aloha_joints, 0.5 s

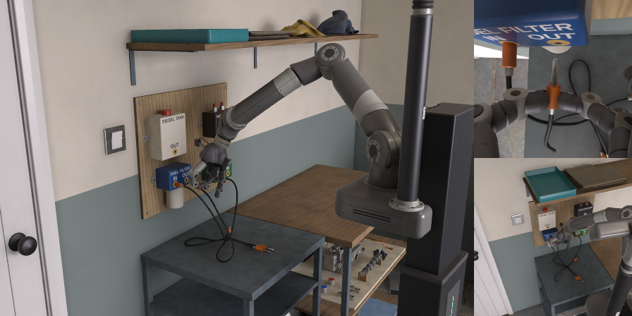R joints 29 48 55 102 143 -32 -41, 690 200 1035, 33 35 -88, 10 -94 -34, 7, tips 0 -16 157, 30 94 177, 0 15 160, -30 94 176. Torso joints 847. Camera -529 1396 1600, 63 -73 -26, -76 -65 -1
[0.508, 0.833, 0.954, 1.786, 2.500, -0.550, -0.715, 0.05, 0.000, -0.016, 0.157, 0.030, 0.094, 0.177, 0.000, 0.015, 0.160, -0.030, 0.094, 0.176, 0.847]

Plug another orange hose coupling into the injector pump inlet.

[0.549, 0.950, 1.079, 1.665, 2.572, -0.819, -0.710, 0.00, 0.000, -0.007, 0.150, 0.030, 0.095, 0.177, 0.000, 0.002, 0.153, -0.030, 0.094, 0.176, 0.848]
